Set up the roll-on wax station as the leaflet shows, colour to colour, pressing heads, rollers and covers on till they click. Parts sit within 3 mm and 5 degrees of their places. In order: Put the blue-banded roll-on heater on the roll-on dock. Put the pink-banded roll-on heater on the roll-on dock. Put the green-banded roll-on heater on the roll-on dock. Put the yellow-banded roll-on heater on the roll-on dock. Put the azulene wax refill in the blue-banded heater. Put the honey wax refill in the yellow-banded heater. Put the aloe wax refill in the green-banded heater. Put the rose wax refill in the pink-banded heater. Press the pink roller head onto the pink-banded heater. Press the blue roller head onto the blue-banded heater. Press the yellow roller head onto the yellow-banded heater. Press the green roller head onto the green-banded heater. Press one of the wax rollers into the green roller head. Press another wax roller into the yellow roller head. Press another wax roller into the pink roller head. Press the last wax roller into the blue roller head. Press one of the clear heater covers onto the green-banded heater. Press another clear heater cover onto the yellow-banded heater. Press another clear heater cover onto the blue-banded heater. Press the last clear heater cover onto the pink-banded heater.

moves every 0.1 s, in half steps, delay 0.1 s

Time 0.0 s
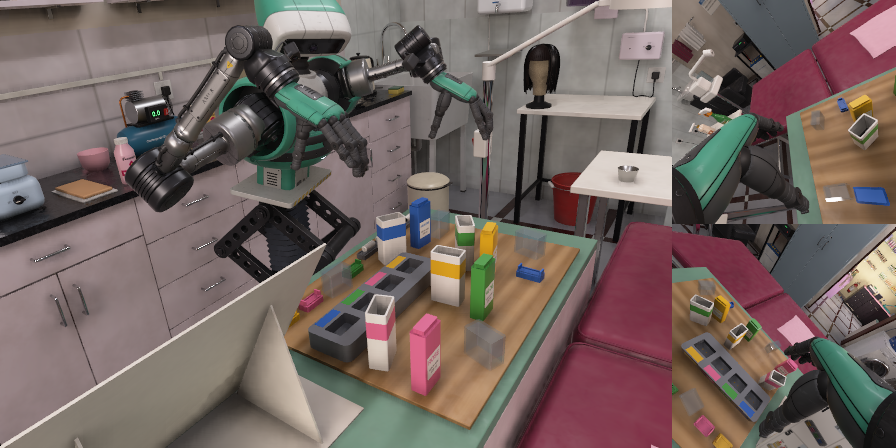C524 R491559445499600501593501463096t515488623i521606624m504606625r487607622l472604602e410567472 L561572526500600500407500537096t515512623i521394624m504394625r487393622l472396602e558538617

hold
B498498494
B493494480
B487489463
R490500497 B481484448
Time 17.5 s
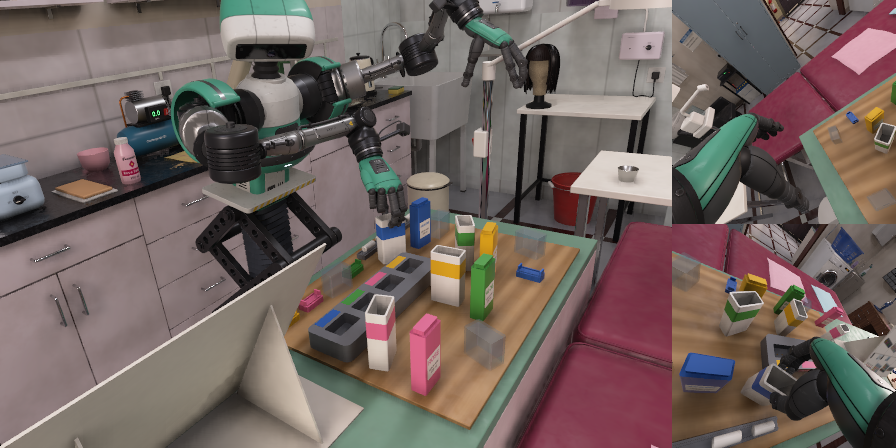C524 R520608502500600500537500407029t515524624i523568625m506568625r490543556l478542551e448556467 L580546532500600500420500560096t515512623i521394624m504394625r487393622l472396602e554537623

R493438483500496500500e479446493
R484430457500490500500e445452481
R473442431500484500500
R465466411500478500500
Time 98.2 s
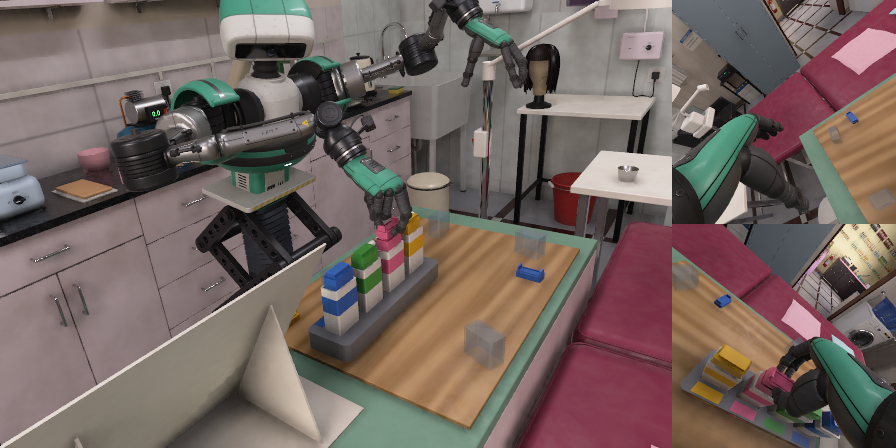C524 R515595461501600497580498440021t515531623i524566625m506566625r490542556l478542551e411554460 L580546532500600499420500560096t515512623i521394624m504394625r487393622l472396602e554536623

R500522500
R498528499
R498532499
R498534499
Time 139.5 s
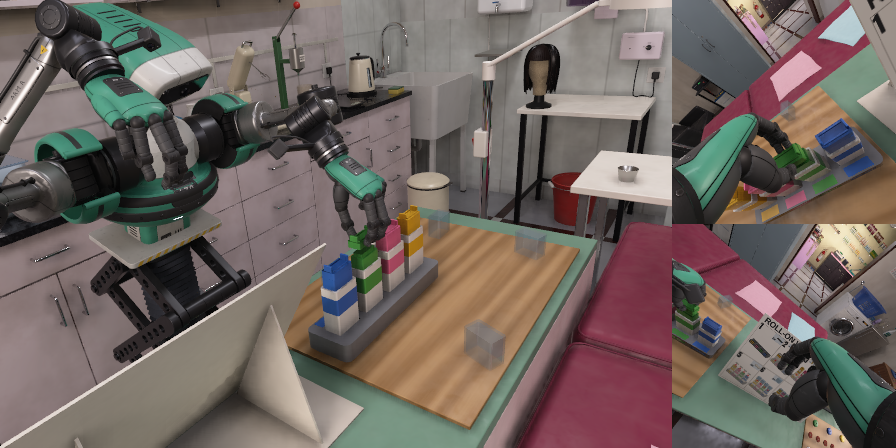C524 R436547413500600500580500440038t515520625i524573625m506573626r490541566l479539559e355557418 L502592445501600500420501561021t515470624i523434625m507434625r490458556l478458551e485554546

L502506499497498499500
L504510499
L503512501
L501510502
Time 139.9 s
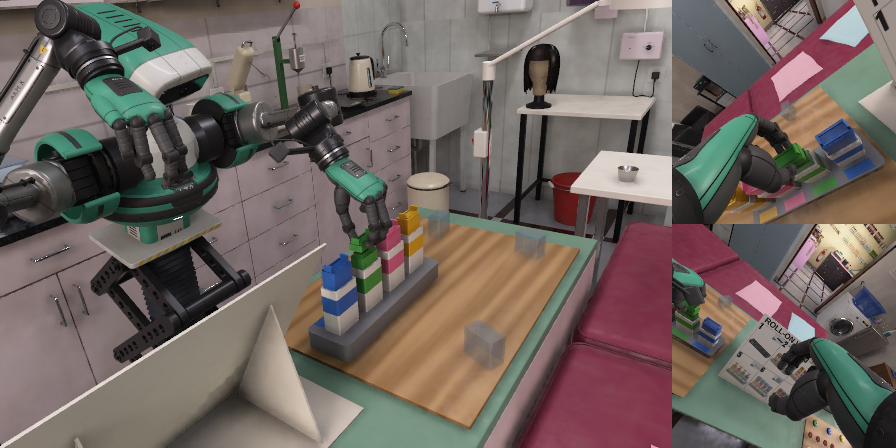C524 R436547413500600500580500440038t515520625i524573625m506573626r490541566l479539559e355557419 L502594445501600498420502560021t515470624i523434625m507434625r490458556l478458551e485555546

L500510500
L500510500
L500510500
L498512501
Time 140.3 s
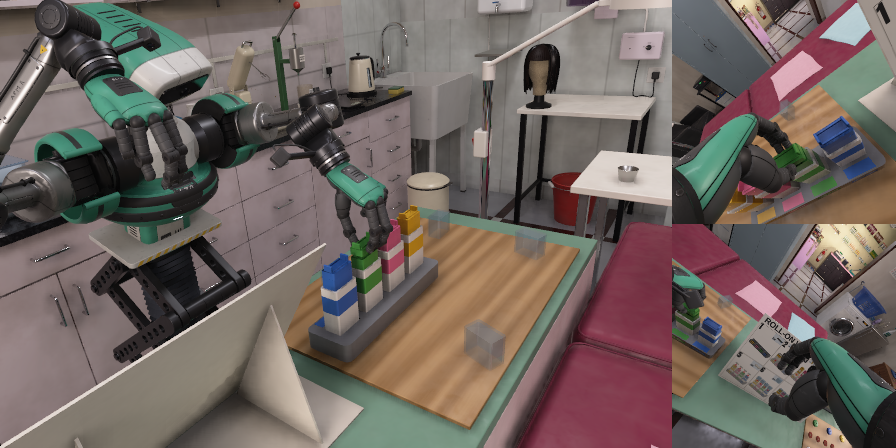C524 R436547413500600500580500440038t515520625i524573625m506573626r490541566l479539559e355557418 L502596445501600498420502560021t515470624i523434625m507434624r490458556l478458551e485556547

L500518500
L500522500
L501528502t501480493i499510497m499509497r500499500
L501532502
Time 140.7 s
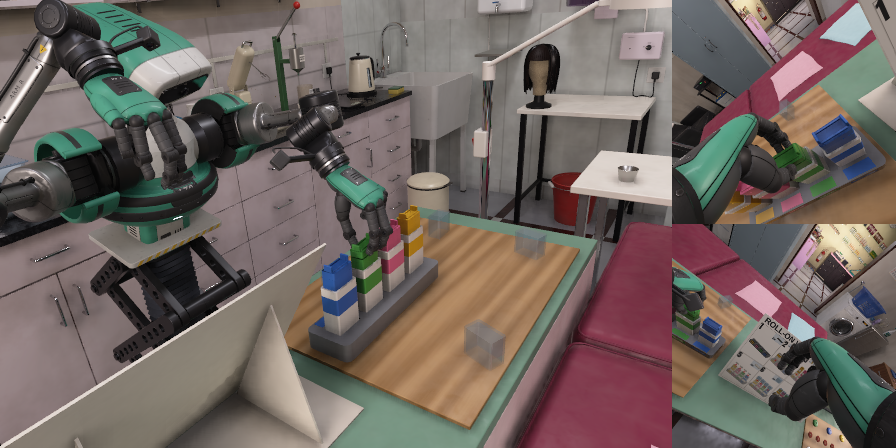C524 R435547413500600500580500440038t515520625i524573625m506573626r490541566l479539559e355557418 L502597445502600498420503560021t515470624i523434625m507435624r490458556l478458551e485557547

L500532500
L502530499
hold
hold
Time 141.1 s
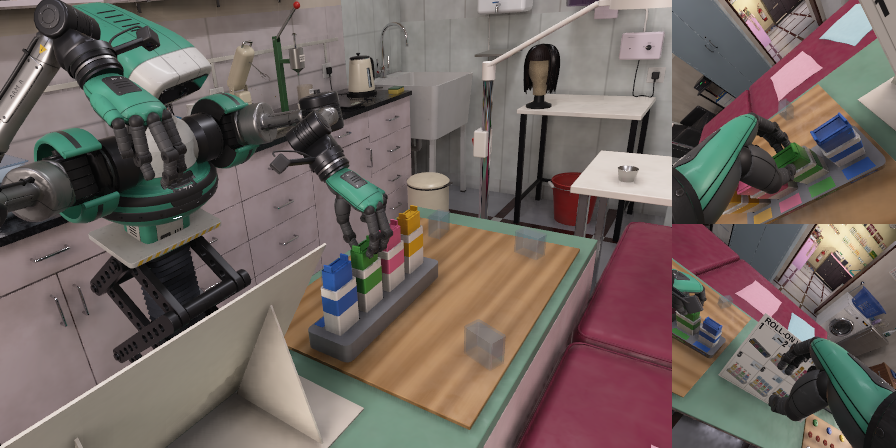C524 R435547413500600500580500440038t515520625i524573625m506573626r490541566l479539559e355557418 L502598445502600497420503560021t515470623i523434625m506434624r490457556l478458551e486557547

L503518501
L501508502
L500500500
L500494500
L501494502
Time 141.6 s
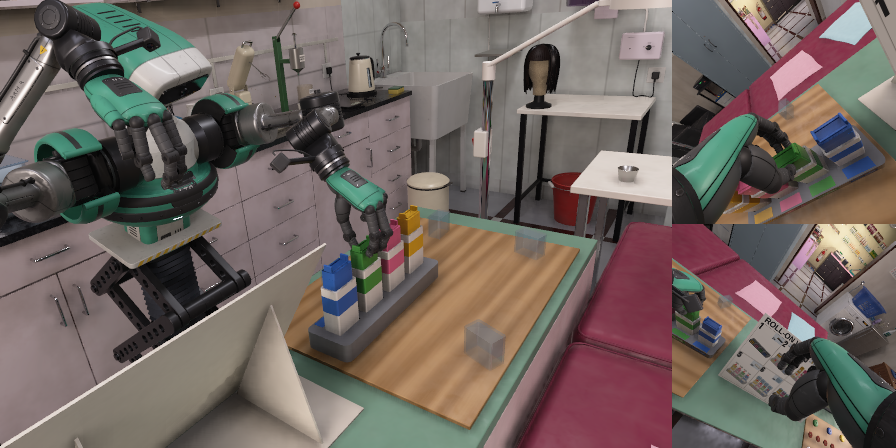C524 R436547413500600500580500440038t515520625i524573625m506573626r490541566l479539559e355558418 L502598445501600498420502560021t515470623i523434625m506434624r490457556l478458551e486557547

hold
hold
hold
hold
L500500500t502485495i499507498m500508497
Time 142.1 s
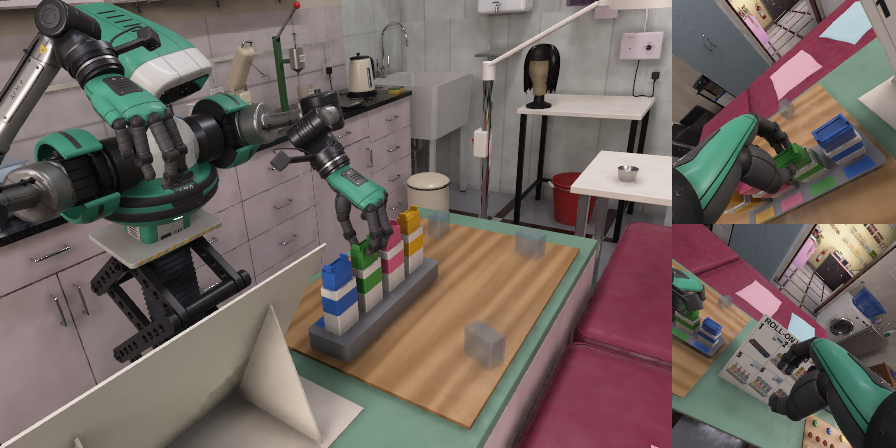C524 R436547413500600500580500440038t515520625i524573625m506573626r490541566l479539559e355557418 L502597445501600498420502560021t515470623i523434625m506434625r490457556l478458551e486557547

Lt501495499i500502500m500503500
Lt500501500i500499500m500499500
Lt500501500i500499500
L500500500t500501500i500498500m500498500
Lt500502500i500498500m500497500
Lt500507500i500494500m500494500r500501501l500501501
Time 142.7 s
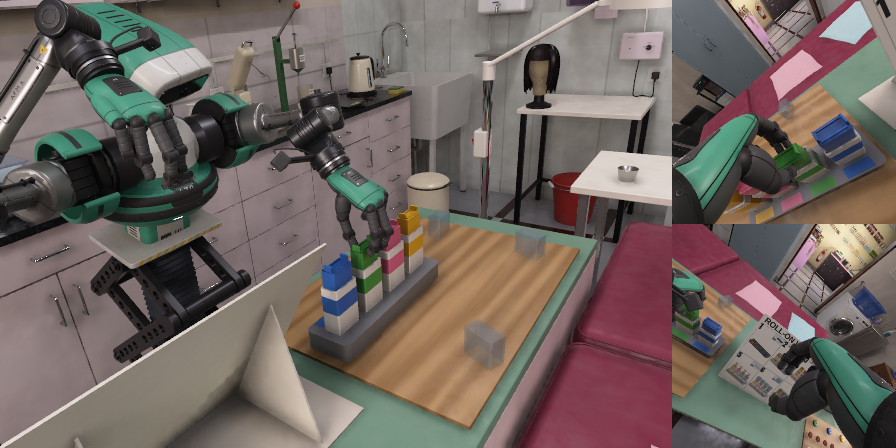C524 R436547413500600500580500440038t515520625i524573625m506573626r490541566l479539559e355557418 L502597445501600498420502560026t515472624i523432625m506432625r490457556l478458551e485557547

Lt500507500m500495500r500500503l500500503
L498500501i500497500r500501504l501502505
L498502501r500501503l501501503
Lr500503504l501503504
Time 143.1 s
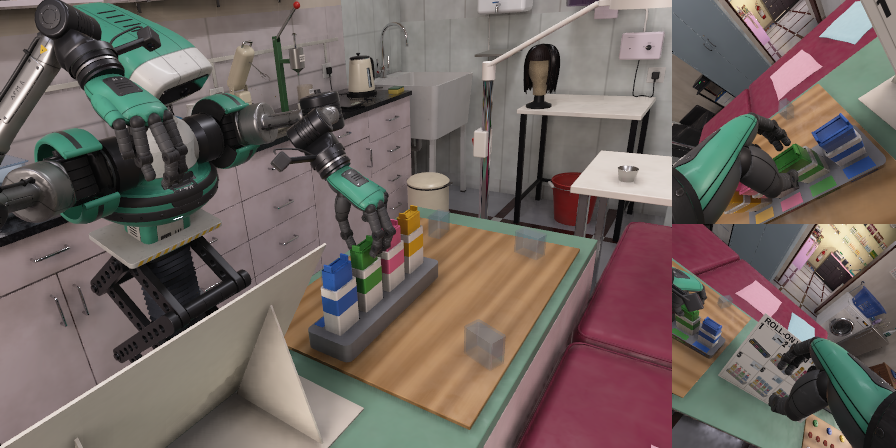C524 R436547413500600500580500440038t515520625i524573625m506573626r490541566l479539559e355557418 L502597445501600498420502560037t515479624i523427625m506427625r490458559l478459554e485557547

Lr500502504l501501503
Li500499500
Lr500500502
L501484502r500500502l500500501e498486501
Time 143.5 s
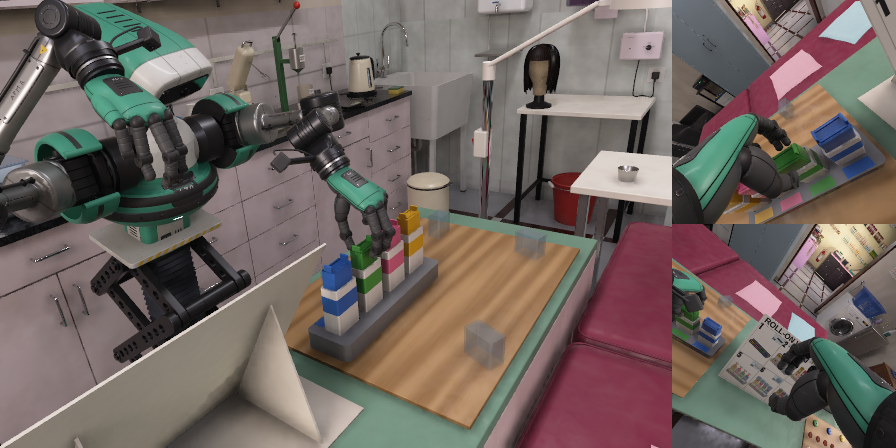C524 R436547413500600500580500440038t515520625i524573625m506573626r490541566l479539559e355557418 L502598445501600498420502560038t515479624i523427625m506427625r490460564l479461558e486557547

L499456503l500500501
L496432514
L492422537t501495500i500502500m500503500r500499500
L489444565t500499500i500501500m500502500r500500501
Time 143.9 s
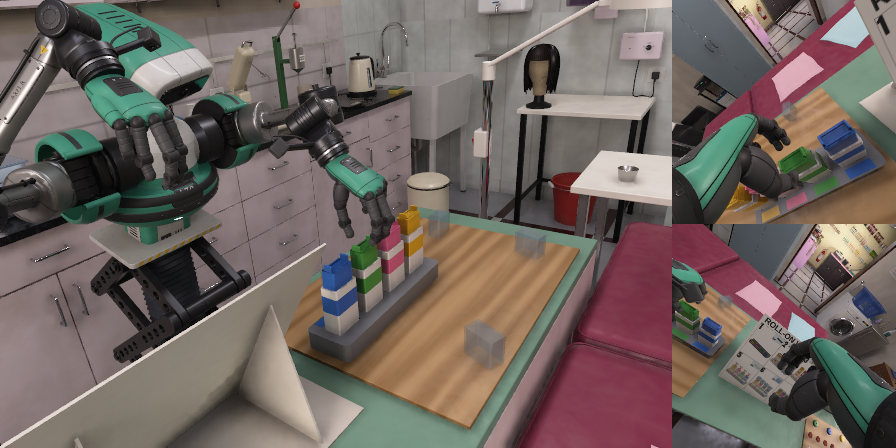C524 R436547413500600500580500440038t515520625i524573625m506573626r490541566l479539559e355558418 L502590446501600498420502560038t515479624i523426625m506427625r490460565l479461559e485553547

L486486592t500497500i500502500e529490587
L484524605501502502500t501489498i500506499m500505498r500500498l500499498
L485540607t500500501i500499500m500501500r500499500l500500501
L486546605503502501500t500494499i500503500m500504499r500499499l500500499
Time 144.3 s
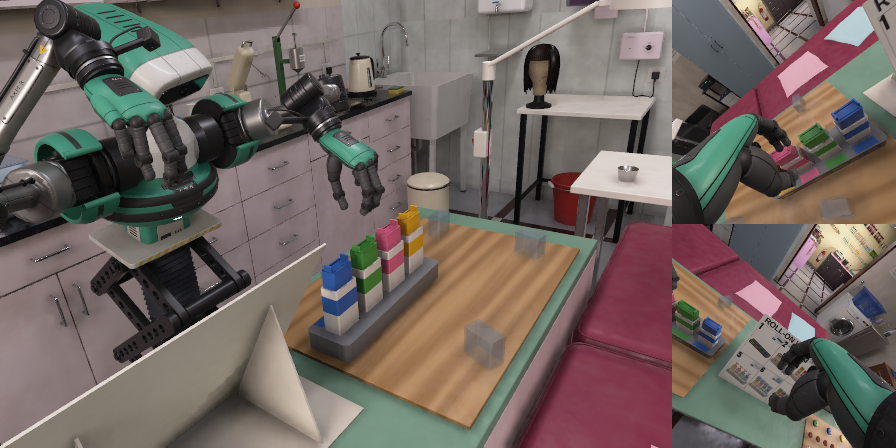C524 R436547413500600500580500440038t515520625i524573625m506573626r490541566l479539559e355558418 L500585463502600498420503560031t515475624i523429625m506429625r490460566l479461559e490551564

L486548606t499507501i500498501m500497501r500500501l500500501
L493550606m500498501r500500501
L505552604e493524606
L518556600503502503500
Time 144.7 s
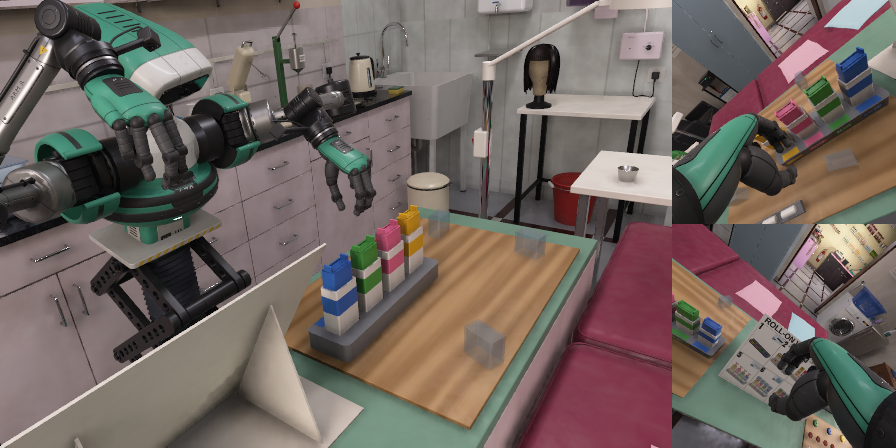C524 R436547413500600500580500440038t515520625i524573625m506573626r490541566l479539559e355558418 L497594485502600498421503561031t515475624i523429625m506430625r490460565l478461559e493557585

L531558595
L542560589503502501500
L551560584
L556558580
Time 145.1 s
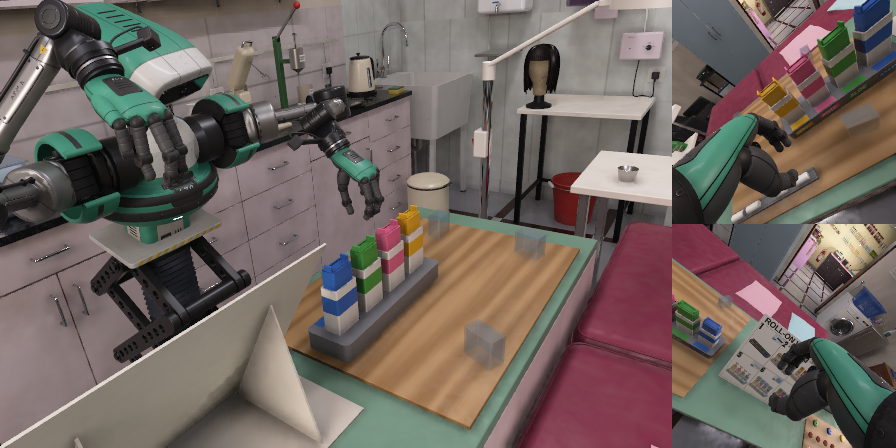C524 R436547413500600500580500440038t515520625i524573625m506573626r490541566l479539559e355558418 L505608507501600499422501562034t515478624i523429625m506429625r490460566l478461559e487565611

L554556574503502501500
L542550559
L526544538
L513532519
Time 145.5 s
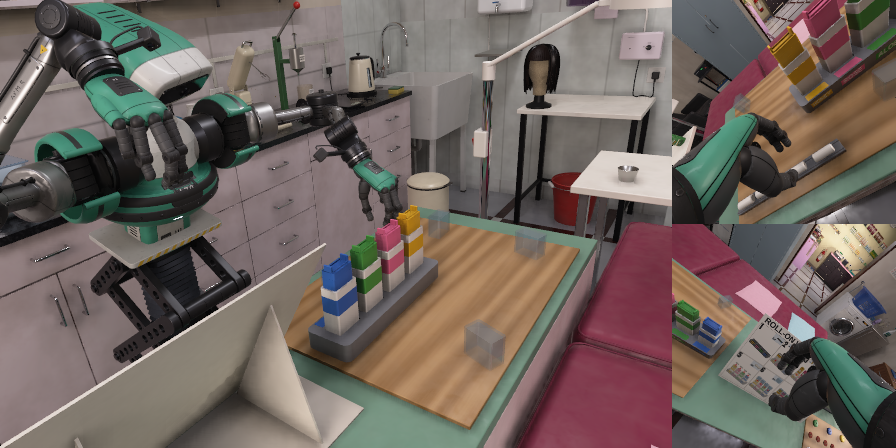C524 R436547413500600500580500440038t515520625i524573625m506573626r490541566l479539559e355557418 L514618520500600500422500563034t515478624i523429625m506429625r490460566l478461559e482568620

hold
L501502502
hold
hold
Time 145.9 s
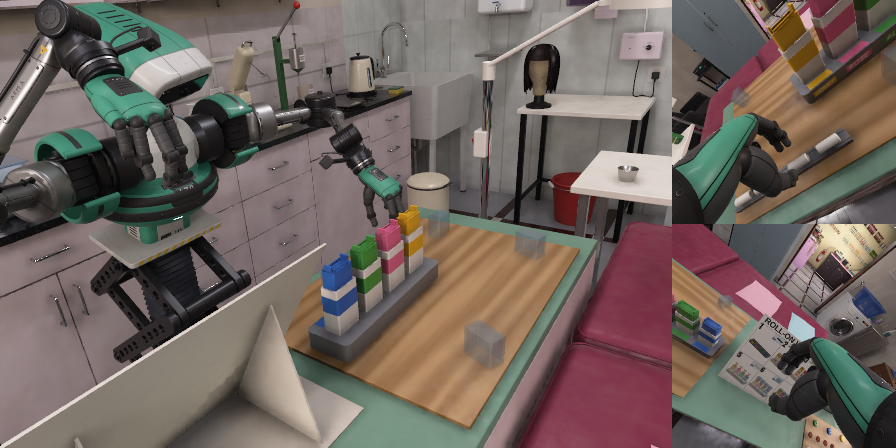C524 R436547413500600500580500440038t515520625i524573625m506573626r490541566l479539559e355557418 L516622522500600500422500563034t515478624i523429625m506429625r490460566l478461559e481569622

L496506499500498500500
L492514501500496500500
L492524501500496500500
L496528501t500498500i500503500m500503500
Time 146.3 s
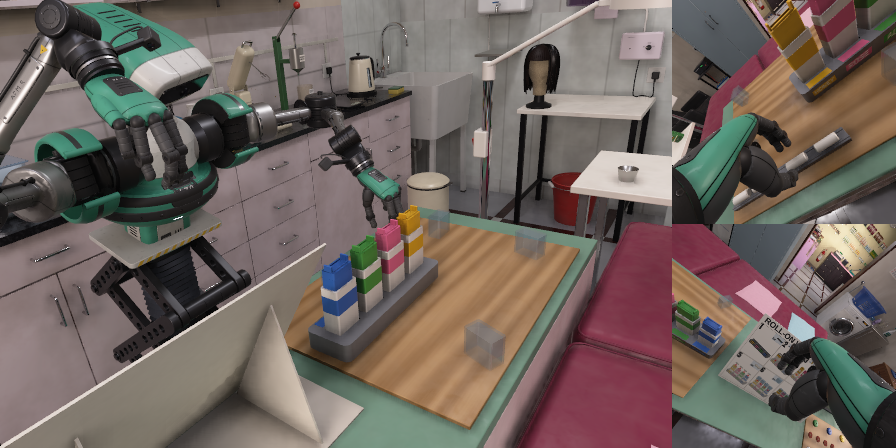C524 R436547413500600500580500440038t515520625i524573625m506573626r490541566l479539559e355557418 L515623522500600500421500562034t515478624i523429625m506429625r490460566l478461559e481570622

L500522500t500495500i500505500m500505500
L500510500i500505500m500505500
Lt500496500i500504500m500504500
Lt501499500m500501500
